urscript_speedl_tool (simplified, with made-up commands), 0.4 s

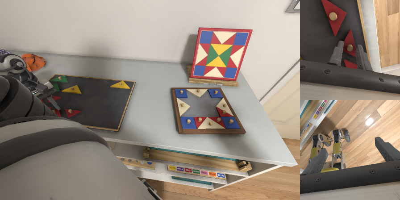R 377 188 -84, 0 100 0, 78 0 -63, 110. L -414 413 321, 11 99 -8, -60 0 -80, 29. Base. Head 39 47. Camera 1247, 0 74 68, 100 0 0

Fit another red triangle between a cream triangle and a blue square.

right: speedl(in_tool([0.000, 0.000, 0.000, 0.00, 0.00, 0.00]), a=5)
right: rq_move(0)
left: speedl(in_tool([0.000, 0.000, 0.001, 0.00, 0.00, 0.00]), a=5)
left: rq_move(254)
set_base([0.000, 0.000, 0.000])
set_head([0.00, 0.00])
